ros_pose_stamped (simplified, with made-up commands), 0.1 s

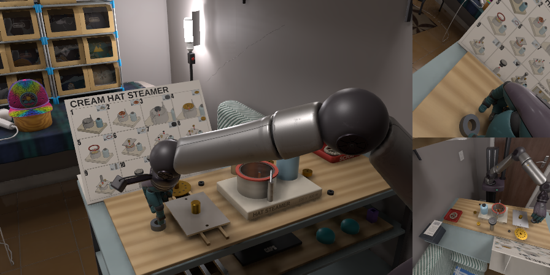R 571 402 46, 2 -7 -100, 100 -9 3, 23, tips 15 21 125, 15 73 125, 6 43 74, -10 40 66, -21 39 60. Base. Camera -161 690 586, 79 -47 -40, -52 -85 -2
pose: {position: {x: 0.5711, y: 0.4023, z: 0.0462}, orientation: {x: 0.738, y: 0.674, z: -0.018, w: 0.034}}
gripper: {position: 0.0226}
thumb: {thumb_x: 0.0150, thumb_y: 0.0208, thumb_z: 0.1247}
index: {index_x: 0.0151, index_y: 0.0734, index_z: 0.1253}
middle: {middle_x: 0.0060, middle_y: 0.0433, middle_z: 0.0743}
ring: {ring_x: -0.0096, ring_y: 0.0400, ring_z: 0.0662}
little: {little_x: -0.0209, little_y: 0.0387, little_z: 0.0599}
base: {forward: 0.0000, left: 0.0000, turn_left: 0.000}

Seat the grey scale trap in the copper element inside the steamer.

pose: {position: {x: 0.5704, y: 0.4022, z: 0.0301}, orientation: {x: 0.738, y: 0.674, z: -0.018, w: 0.034}}
gripper: {position: 0.0274}
thumb: {thumb_x: 0.0150, thumb_y: 0.0172, thumb_z: 0.1246}
index: {index_x: 0.0150, index_y: 0.0767, index_z: 0.1251}
middle: {middle_x: 0.0058, middle_y: 0.0435, middle_z: 0.0742}
ring: {ring_x: -0.0096, ring_y: 0.0399, ring_z: 0.0659}
little: {little_x: -0.0207, little_y: 0.0387, little_z: 0.0599}
base: {forward: -0.0001, left: 0.0000, turn_left: 0.000}
